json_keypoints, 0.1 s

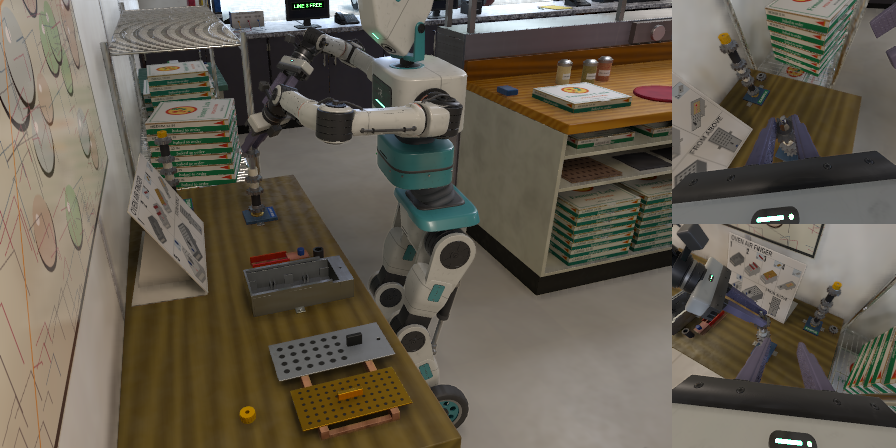R 450 -241 347, 64 31 -70, 44 -90 0, 50. L 537 -118 250, 41 -57 -71, -81 -58 0, 29. Base. Camera 583 1548 818, -16 -87 -46, -98 20 -3
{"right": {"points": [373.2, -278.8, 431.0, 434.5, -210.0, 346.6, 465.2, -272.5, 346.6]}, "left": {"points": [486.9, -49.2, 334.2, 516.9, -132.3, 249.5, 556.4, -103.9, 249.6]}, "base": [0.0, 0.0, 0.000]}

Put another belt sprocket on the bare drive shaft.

{"right": {"points": [373.2, -278.8, 430.9, 434.4, -210.0, 346.5, 465.1, -272.4, 346.6]}, "left": {"points": [486.6, -48.1, 306.2, 527.8, -123.3, 221.5, 545.0, -110.9, 221.5]}}
